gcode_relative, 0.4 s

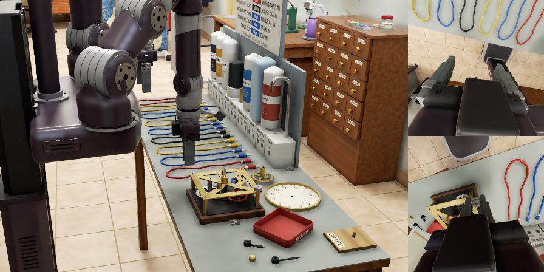R 294 2 113, 0 0 -100, 12 99 0, 20. L 238 356 235, 0 -1 -100, -1 -100 1, 94. Base. Camera -47 -1241 711, 27 88 -38, 96 -29 1

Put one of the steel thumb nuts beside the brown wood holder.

T1 G91 G1 X-9.4 Y18.8 Z-8.7 A-0.3 B-0.3 C-36.5 S0.3
